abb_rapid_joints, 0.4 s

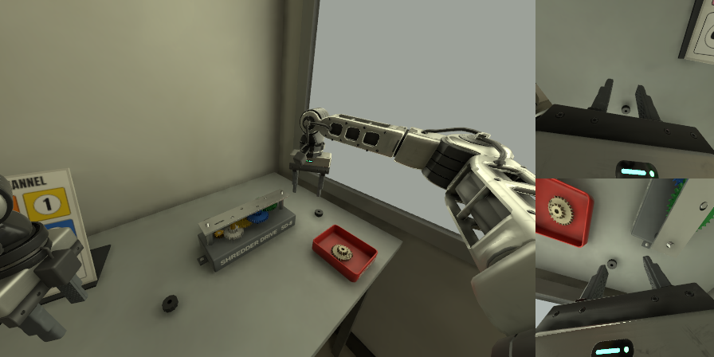R joints 100 56 -92 80 -86 97 -111, 497 -359 120, -1 0 -100, 70 71 0, 62. L joints 123 43 -120 116 -72 75 141, 390 175 103, 0 1 -100, 98 -22 0, 40. Torso joints 312. Base. Camera 122 -40 413, 79 -39 -47, -44 -90 0
T_ROB_R: MoveAbsJ [99.6,56.3,-92.3,80.4,-85.5,96.8,-111.3], vmax, fine, tool0;
T_ROB_R: g_MoveTo 62.3;
T_ROB_L: MoveAbsJ [122.9,43.3,-120.4,115.5,-71.6,75.4,141.0], vmax, fine, tool0;
T_ROB_L: g_MoveTo 40.3;
Set_torso [311.5];
Set_base [0.0,0.0,0.0];

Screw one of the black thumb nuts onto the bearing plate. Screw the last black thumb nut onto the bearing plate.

T_ROB_R: MoveAbsJ [94.1,61.2,-95.6,77.1,-87.5,88.7,-130.1], vmax, fine, tool0;
T_ROB_L: MoveAbsJ [115.3,27.1,-117.9,109.9,-73.0,68.9,151.5], vmax, fine, tool0;
Set_torso [312.8];
